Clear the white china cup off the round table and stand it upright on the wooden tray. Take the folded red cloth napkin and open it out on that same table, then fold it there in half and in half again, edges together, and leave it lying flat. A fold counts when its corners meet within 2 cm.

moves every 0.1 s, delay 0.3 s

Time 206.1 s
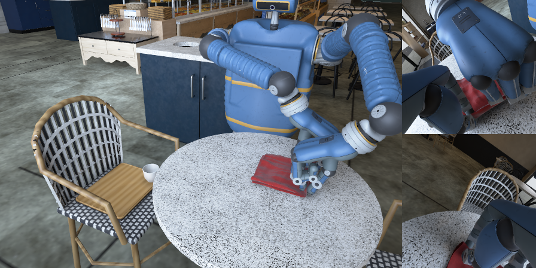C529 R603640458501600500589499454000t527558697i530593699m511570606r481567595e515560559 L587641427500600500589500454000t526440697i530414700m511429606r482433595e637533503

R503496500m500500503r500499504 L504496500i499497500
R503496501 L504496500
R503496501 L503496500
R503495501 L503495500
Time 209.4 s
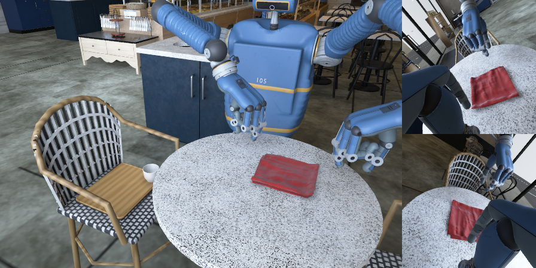C529 R545623485500600500569500427029t526537698i527613700m511570620r481564606e462530594 L614614421494600501598506480029t526463698i527387700m511430620r482435606e655516509

hold
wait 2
R500499501498502500500
R500500501496505499500
R501502500493510498500
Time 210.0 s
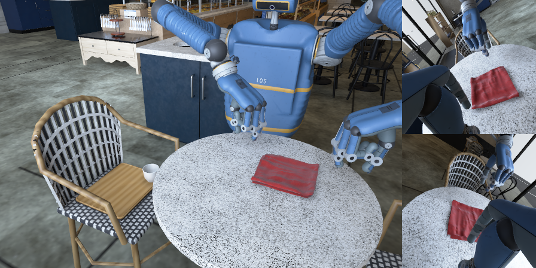C529 R545623485500600500569500427029t526537698i527613700m511570620r481564606e462530594 L614614421494600501598506480029t526463698i527387700m511430620r482435606e654516509

R501504501491514497500
R502504501491513497500
R502502502493510498500
R502501502495507499500e520477500
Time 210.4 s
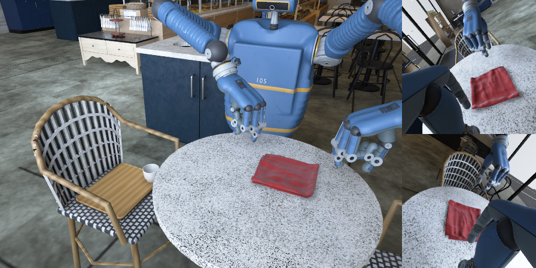C529 R545624484501600496564496423029t526537698i527613700m511570620r481564606e462527595 L614614421494600501598506480029t526463698i527387700m511430620r482435606e655516509

R501501502496506499500
R501501502497505499500
R506504503497505499500e547467494
R506504503497505499500e573455492
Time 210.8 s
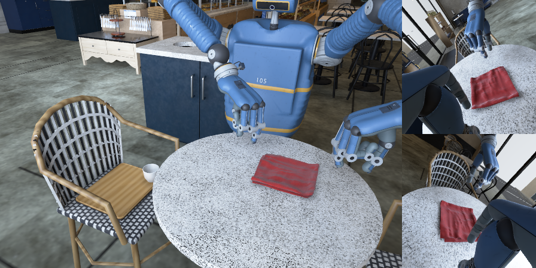C529 R546625484503599488554488417029t526537698i527613700m511570620r481564606e469514598 L614614421494600501598506480029t526463698i527387700m511430620r482435606e655516509

R503503504497505500500e598449493
R500502504497506500500e609456493
R497500502496507501500e606470494
R497500501496507500500e589485493
